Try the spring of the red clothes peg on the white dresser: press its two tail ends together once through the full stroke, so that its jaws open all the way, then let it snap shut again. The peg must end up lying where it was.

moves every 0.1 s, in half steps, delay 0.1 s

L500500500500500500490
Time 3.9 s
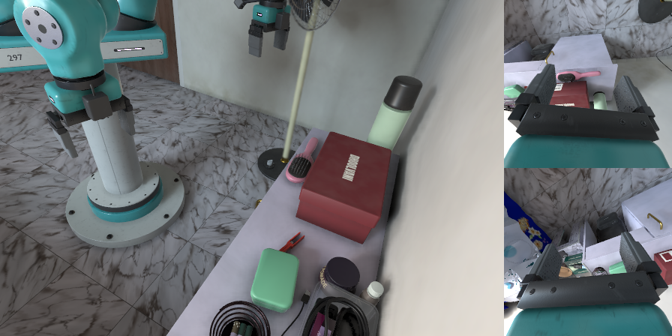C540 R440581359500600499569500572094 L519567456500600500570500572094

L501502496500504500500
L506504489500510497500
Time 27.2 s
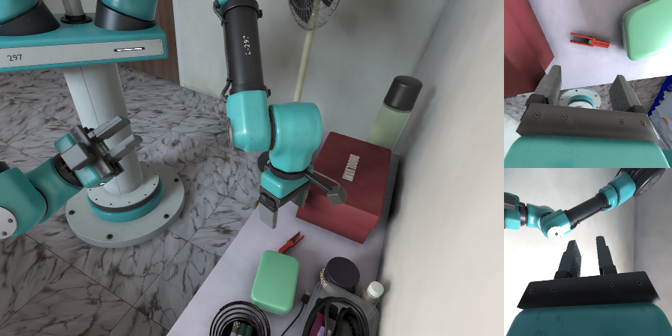C540 R455572358578451539437441551028 L525611352505600494425499434078

L474464508
L483482503
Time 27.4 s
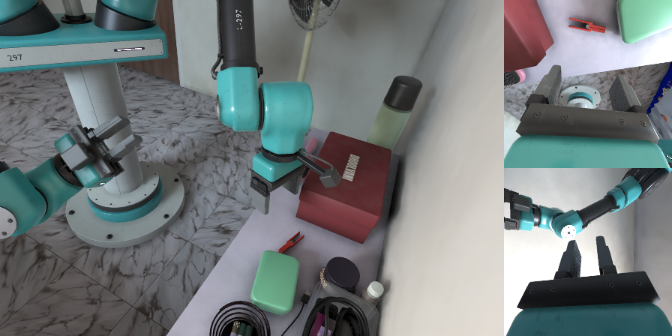C540 R455572358578451538437441551028 L521605353505600494425499434078

L493494501
hold
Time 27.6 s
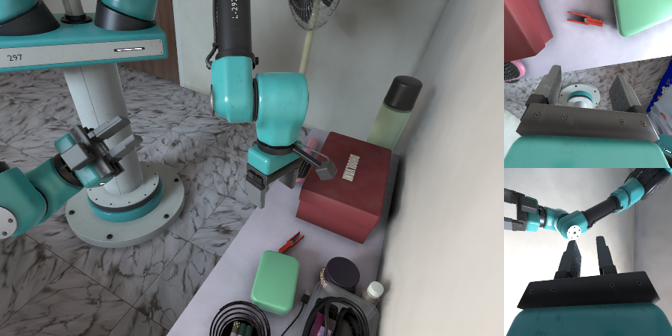C540 R455572358578451538437441551028 L519604353505600494425499434078

hold
hold
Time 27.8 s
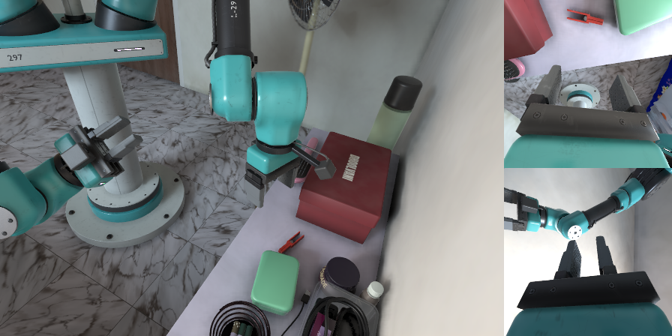C540 R455572358578451538437441551028 L519604354505600494425499434078

hold
hold
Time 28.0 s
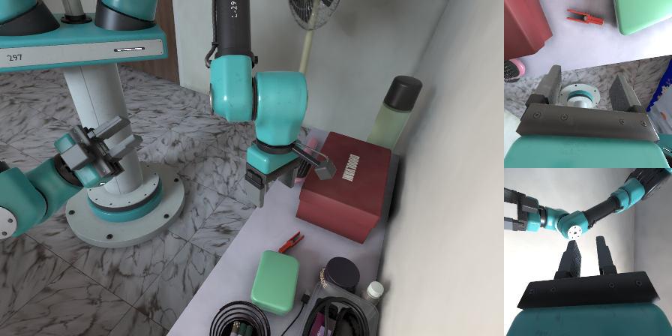C540 R455572358578451538437441551028 L519604354505600494425499434078

hold
hold
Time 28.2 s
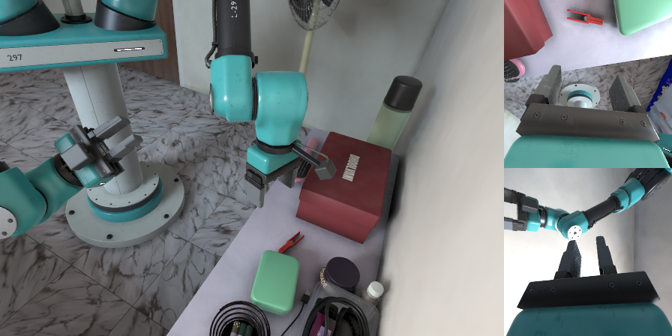C540 R455572358578451538437441551028 L519604354505600494425499434078

hold
hold
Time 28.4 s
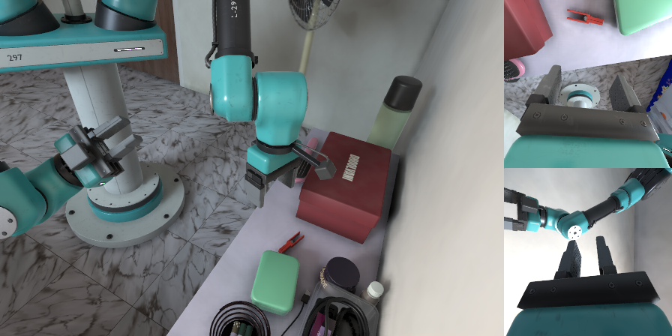C540 R455572358578451538437441551028 L519604354505600494425499434078

done
